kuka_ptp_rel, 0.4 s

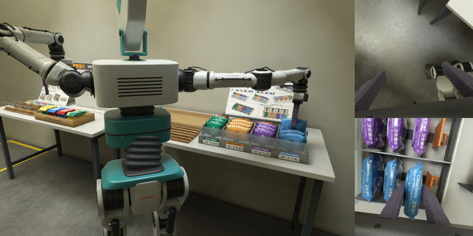R joints 86 119 -85 45 -90 93 -119, -16 -815 148, 0 0 -100, 71 -70 0, 40. L joints -22 126 35 107 124 -87 34, 396 331 292, 0 0 -100, 0 -100 0, 128. Torso joints 358. Base. Camera -926 147 531, 90 -31 -30, -32 -95 2

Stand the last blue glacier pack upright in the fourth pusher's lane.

R: PTP_REL {A1 5.47, A2 -0.04, A3 -8.64, A4 -0.02, A5 0.81, A6 -4.60, A7 -0.04}
R: GRIP(37.9)
L: PTP_REL {A1 0.27, A2 0.17, A3 0.22, A4 -0.41, A5 0.35, A6 -0.53, A7 -0.17}
SET_torso({t1 -4.0})
